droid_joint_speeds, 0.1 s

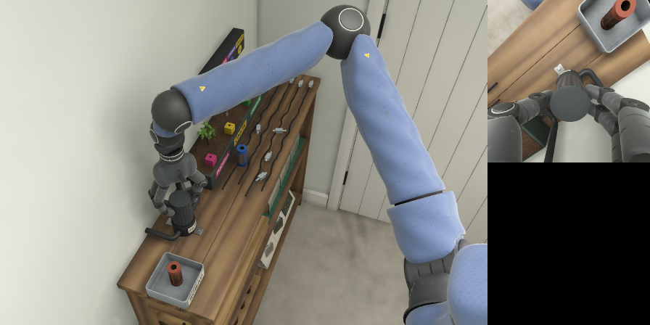R joints -41 132 47 108 -78 27 101, 704 -396 116, 0 0 -100, 77 64 0, 47, tips 0 -35 176, 15 35 178, -15 34 177. Torso joints 447. Base. Camera 361 301 1081, 16 -66 -73, -97 -23 -1

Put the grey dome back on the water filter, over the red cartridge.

[0.27, 0.17, -0.46, 0.04, 0.39, 0.16, 1.61, 0.78, 0.000, -0.126, 0.040, 0.000, 0.105, 0.030, 0.000, 0.100, 0.030, -0.002, 0.000, 0.000, 0.00]
